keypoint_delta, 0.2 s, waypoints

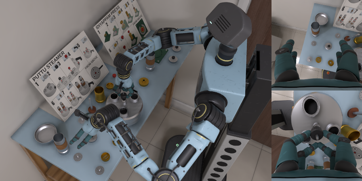R -57 1107 853, 0 100 0, -96 0 28, 24, tips 19 -20 129, 19 21 131, -19 8 129, -19 -1 128. L -224 1011 577, -55 82 17, 30 0 95, 112, tips 19 66 131, 19 -66 131, -19 -66 131, -19 66 131. Base. Camera 2022, 0 79 62, 100 0 0

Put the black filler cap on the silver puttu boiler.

R499507499485501504513501496t500526487i500459474m500468476r500530475 L500500499501501501499500501t500500500i500500500m500500500r500500500 B500500500
